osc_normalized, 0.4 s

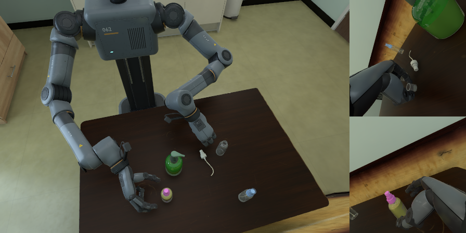R 754 17 61, 28 82 -50, 94 -33 0, 70, tips 17 3 124, 27 89 125, 6 90 125, -13 41 67. L 578 265 23, -3 41 -91, -95 -29 -10, 7, tips 17 -28 123, 25 -61 125, 6 -44 75, -13 -40 66. Camera 900 50 766, -52 12 -84, 21 98 1

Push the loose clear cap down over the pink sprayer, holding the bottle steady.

[0.000, 0.000, 0.000, 0.000, 0.000, 0.000, -0.45, 0.000, 0.000, 0.000, 0.000, 0.000, 0.000, 0.000, 0.000, 0.000, 0.000, 0.000, 0.000, 0.000, 0.000, 0.000, 0.000, 0.000, 0.000, 1.00, 0.004, -0.050, -0.018, -0.008, 0.040, -0.021, 0.000, 0.000, -0.015, 0.000, -0.001, -0.015]
